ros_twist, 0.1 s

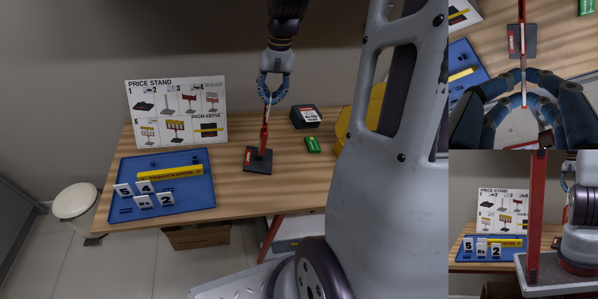R 703 -128 1146, 0 -1 -100, -46 -89 1, 0, tips 18 -6 146, 18 8 146, -18 8 146, -18 -6 146. Base. Head -17 47. Camera 213 167 1505, 65 -19 -73, -29 -96 0

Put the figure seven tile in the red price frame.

twist: {linear: {x: -0.007, y: 0.006, z: -0.025}, angular: {x: 0.00, y: 0.00, z: 0.00}}
gripper: {position: 0.000}
thumb: {thumb_x: 0.000, thumb_y: 0.000, thumb_z: 0.000}
index: {index_x: 0.000, index_y: 0.000, index_z: 0.000}
middle: {middle_x: 0.000, middle_y: 0.000, middle_z: 0.000}
ring: {ring_x: 0.000, ring_y: 0.000, ring_z: 0.000}
cmd_vel: {linear: {x: 0.000, y: 0.000}, angular: {z: 0.00}}
head: {pan: 0.00, tilt: 0.00}
